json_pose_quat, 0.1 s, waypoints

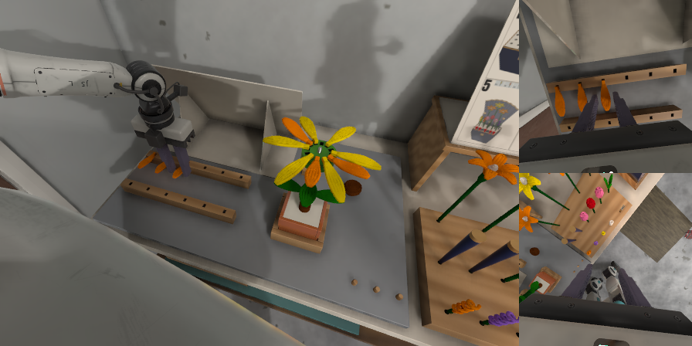R 335 -300 1103, 0 0 -100, -77 -64 0, 63. L 415 437 824, 0 0 -100, 18 -98 0, 36. Base. Head 28 50. Camera 138 36 1331, 56 30 -77, 47 -88 0
{"right": {"position": [0.335, -0.300, 1.103], "rotation": [0.001, 0.906, -0.424, -0.001], "gripper": 0.063}, "left": {"position": [0.415, 0.437, 0.824], "rotation": [0.000, 0.996, 0.091, -0.002], "gripper": 0.036}, "base": [0.000, 0.000, 0.000], "head": [0.495, 0.878]}

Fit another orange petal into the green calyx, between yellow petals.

{"right": {"position": [0.335, -0.301, 1.103], "gripper": 0.062}, "left": {"position": [0.416, 0.436, 0.825], "rotation": [0.001, 0.996, 0.092, -0.005], "gripper": 0.000}, "head": [0.486, 0.879]}
